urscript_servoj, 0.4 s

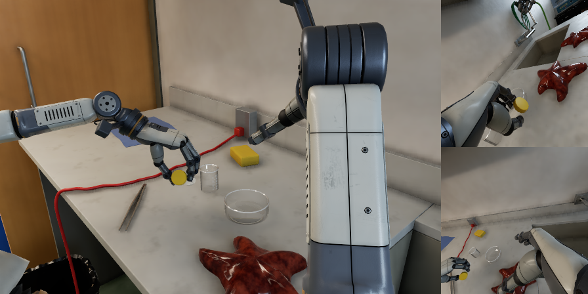R joints 47 30 -15 115 56 -89 70, 493 -78 316, 8 75 -66, 98 -17 -8, 96, tips 15 -12 123, 21 106 124, 4 106 125, -13 107 122, -28 104 102. L joints 30 59 -30 94 92 -48 -33, 501 227 127, 18 -23 -96, -72 64 -28, 22, tips 16 -28 124, 20 -65 125, 4 -65 125, -12 -60 121, -28 -60 109. Torso joints 660. Camera 123 -370 486, 59 71 -38, 77 -64 -1
servoj([0.8139, 0.5193, -0.2562, 2.0061, 0.9690, -1.5610, 1.2303]) # right
rq_move(0) # right
set_thumb([0.015, -0.012, 0.123]) # right
set_index([0.021, 0.106, 0.124]) # right
set_middle([0.004, 0.106, 0.125]) # right
set_ring([-0.013, 0.107, 0.122]) # right
set_little([-0.028, 0.104, 0.102]) # right
servoj([0.5275, 1.0345, -0.5229, 1.6341, 1.6141, -0.8456, -0.5720]) # left
rq_move(196) # left
set_thumb([0.016, -0.028, 0.124]) # left
set_index([0.020, -0.065, 0.125]) # left
set_middle([0.004, -0.065, 0.125]) # left
set_ring([-0.012, -0.060, 0.121]) # left
set_little([-0.028, -0.060, 0.109]) # left
set_torso([0.660])

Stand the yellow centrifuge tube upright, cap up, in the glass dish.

servoj([0.6172, 0.9376, -0.5247, 1.5230, 1.6093, -0.8419, -0.3234]) # left
rq_move(234) # left
set_thumb([0.017, -0.047, 0.118]) # left
set_index([0.020, -0.053, 0.121]) # left
set_middle([0.004, -0.059, 0.123]) # left
set_ring([-0.012, -0.058, 0.121]) # left
